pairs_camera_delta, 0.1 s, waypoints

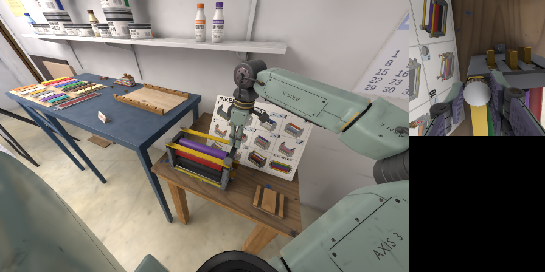R 127 16 537, 0 77 64, -50 55 -67, 28. Base. Head 32 39. Camera 1355, 0 -77 -64

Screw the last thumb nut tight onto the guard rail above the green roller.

position x=+1 y=+0 z=-1 rotation rx=+0.0 ry=-1.2 rz=-1.0 grip=+10 | base forward=+0 left=+0 turn_left=+0.0 | head pan=-0.5 tilt=+0.0
